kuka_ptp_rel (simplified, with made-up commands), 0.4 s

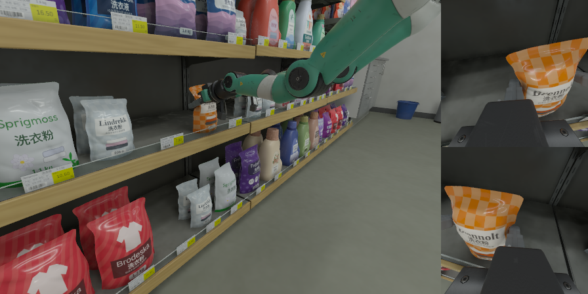R joints -17 38 50 -14 -24 15, 643 -29 642, 89 17 -43, 19 -98 1, 0. L joints -10 34 57 -6 -26 7, 644 102 643, 90 -10 -42, -11 -99 0, 0. Torso joints 12. Base. Camera -6 732 807, 59 -73 -35, -77 -63 2

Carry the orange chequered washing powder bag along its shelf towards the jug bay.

R: PTP_REL {A1 0.14, A2 0.64, A3 6.43, A4 3.07, A5 -6.86, A6 -3.45}
R: GRIP(0.4)
L: PTP_REL {A1 -0.01, A2 1.17, A3 5.58, A4 1.36, A5 -6.76, A6 -1.75}
